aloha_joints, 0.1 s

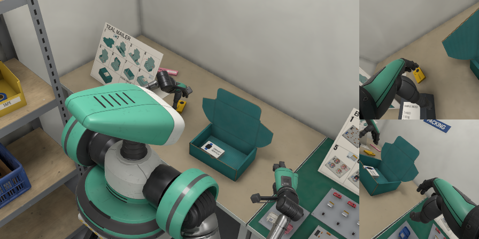R joints -18 35 32 131 80 -55 -31, 433 -299 164, 45 27 -85, 74 43 52, 59, tips 15 10 124, 24 84 125, 7 84 125, -10 40 66, -22 39 60. L joints 45 48 -34 108 34 -86 48, 558 256 132, 1 -1 -100, -98 -21 -1, 96, tips 15 12 123, 21 -106 124, 4 -106 125, -13 -107 122, -28 -104 102. Torso joints 254. Base. Camera -427 -555 1269, 55 46 -70, 64 -77 0
[0.790, 0.830, -0.594, 1.890, 0.592, -1.493, 0.829, 1.00, 0.015, 0.012, 0.123, 0.021, -0.106, 0.124, 0.004, -0.106, 0.125, -0.013, -0.107, 0.122, -0.028, -0.104, 0.102, -0.307, 0.609, 0.561, 2.279, 1.388, -0.951, -0.534, 0.62, 0.015, 0.010, 0.124, 0.024, 0.084, 0.125, 0.007, 0.084, 0.125, -0.010, 0.040, 0.066, -0.022, 0.039, 0.060, 0.254, 0.000, 0.000, 0.000]

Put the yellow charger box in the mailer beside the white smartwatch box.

[0.859, 0.780, -0.598, 1.687, 0.562, -1.438, 0.780, 1.00, 0.015, 0.012, 0.123, 0.021, -0.106, 0.124, 0.004, -0.105, 0.125, -0.013, -0.107, 0.122, -0.028, -0.104, 0.102, -0.307, 0.609, 0.561, 2.279, 1.388, -0.951, -0.535, 0.62, 0.015, 0.009, 0.124, 0.024, 0.085, 0.125, 0.007, 0.084, 0.125, -0.010, 0.040, 0.066, -0.022, 0.039, 0.060, 0.254, 0.000, 0.000, 0.000]
